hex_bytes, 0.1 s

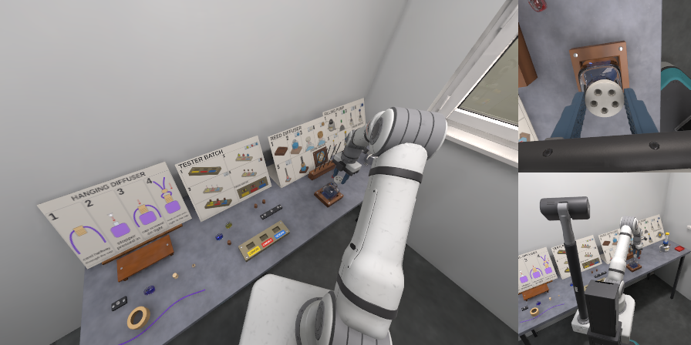R 394 620 578, 0 100 -1, 49 -1 -87, 42. Base. Camera 766, 0 71 71, 100 0 0

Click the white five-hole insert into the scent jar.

7E480483F7FB80985EB3C800800800
